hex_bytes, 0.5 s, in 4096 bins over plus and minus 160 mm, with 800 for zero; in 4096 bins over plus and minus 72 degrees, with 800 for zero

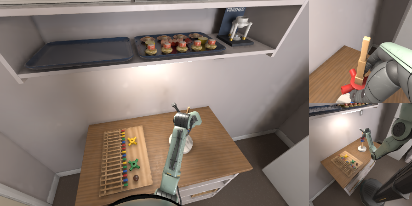R 202 675 557, -16 88 44, 94 0 35, 24, tips 19 26 148, 20 84 150, 8 54 76, -14 51 68. Base. Head -11 43. Camera 948, 0 68 73, 100 0 0

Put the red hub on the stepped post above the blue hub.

800800800800800800B5C7FE7B68027FE8688038007FE84B7FF7F883F800800800800800
